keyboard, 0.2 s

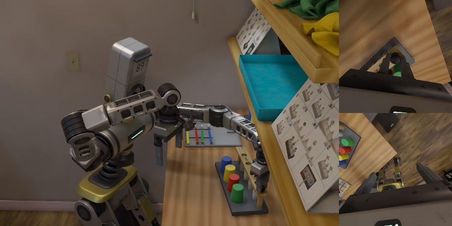R -5 701 1086, 0 100 0, -52 0 -85, 110. L 358 967 1246, 0 100 0, -76 0 -65, 27. Base. Camera 1932, 0 46 89, 100 1 0

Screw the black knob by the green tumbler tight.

L> e1 x3
